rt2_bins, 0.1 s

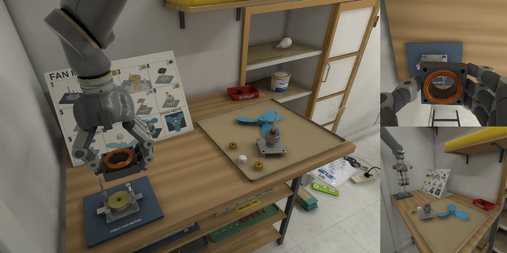R 554 463 146, -1 0 -100, -5 -100 0, 70, tips 0 -48 175, 30 45 178, 0 45 178, -30 45 178. Base. Camera 117 463 488, 78 -32 -55, -41 -91 -5

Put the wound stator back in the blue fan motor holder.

0 126 134 126 128 128 131 163 128 128 128 128 128 128 128 128 128 128 128 128 128 128 128
